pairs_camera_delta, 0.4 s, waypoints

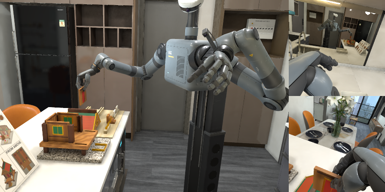R -374 -42 1380, -6 99 -14, -100 -5 6, 1, tips 16 38 123, 24 57 124, 6 56 125, -13 42 57. L 163 -45 676, -73 68 -8, -23 -14 96, 96, tips 17 13 122, 29 -106 123, 6 -107 125, -18 -107 121. Base. Camera 1493, 3 -96 -27

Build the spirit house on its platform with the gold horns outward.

R: position x=+16 y=+6 z=-100 rotation rx=-0.1 ry=-0.3 rz=-0.1 grip=-1 thumb thumb_x=+7 thumb_y=+33 thumb_z=-17 index index_x=-1 index_y=-18 index_z=-8 middle middle_x=+0 middle_y=-18 middle_z=-10 ring ring_x=+0 ring_y=+1 ring_z=-1
